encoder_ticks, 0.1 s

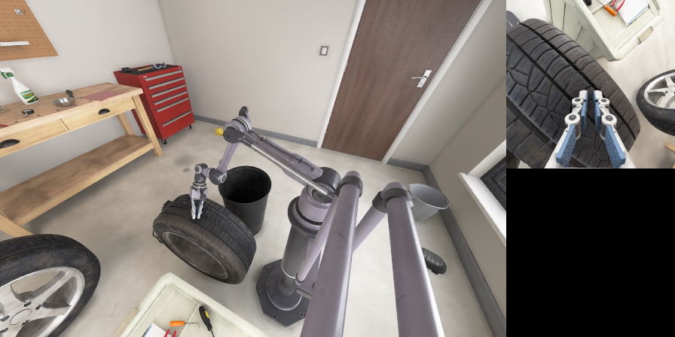R joints 4 71 154 29 95 36, 507 78 677, -5 49 -87, 63 69 36, 9. Camera 37 403 1396, 33 -69 -64, -90 -43 0
2097,2855,3803,2383,3128,2452,9

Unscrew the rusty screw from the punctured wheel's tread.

2097,2850,3802,2380,3128,2452,9
